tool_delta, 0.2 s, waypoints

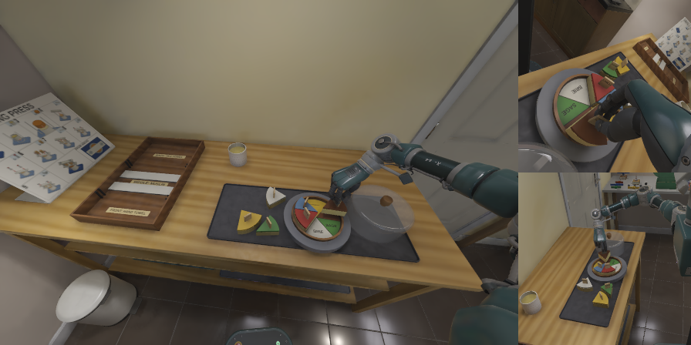R 285 512 370, -4 100 -4, -97 -5 -25, 1, tips 15 38 124, 24 53 126, 6 54 125, -10 43 56, -22 42 51. Base. Camera 1600, 0 71 70, 100 0 0

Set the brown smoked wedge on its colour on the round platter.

R501508504501498500499t503515495i498491497m500494498r500499500l500500500 B500500500
